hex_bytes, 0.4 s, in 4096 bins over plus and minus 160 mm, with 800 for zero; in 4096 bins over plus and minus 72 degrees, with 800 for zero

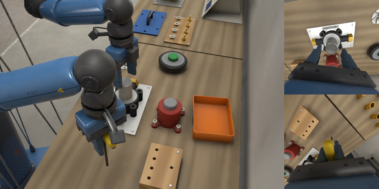R -78 552 400, 0 100 0, -79 0 -61, 22. L -44 579 676, 4 100 -3, 55 0 84, 64. Base. Camera 711, 1 70 72, 100 -2 0

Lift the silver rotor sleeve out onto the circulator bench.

800800800800800800FFF80A80191B80080080051B800800800
